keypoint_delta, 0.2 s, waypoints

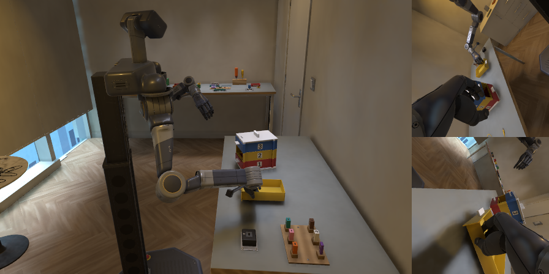R 178 684 1035, 37 90 24, -31 -12 94, 0, tips 17 44 123, 21 56 126, 1 51 124, -12 47 120, -28 51 109. L -13 478 1550, 44 90 -5, -15 13 98, 28, tips 15 -25 125, 21 -68 125, 4 -68 125, -13 -69 122, -27 -71 109. Base. Camera 1570, -1 36 93, 100 4 0

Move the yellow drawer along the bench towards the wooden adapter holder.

R500501501501500496498499505t500541471i498467481m504488493r501495497l500500500 L500500501501499494499501502t500500500i500500500m501500500r500500500l500500500 B500500500
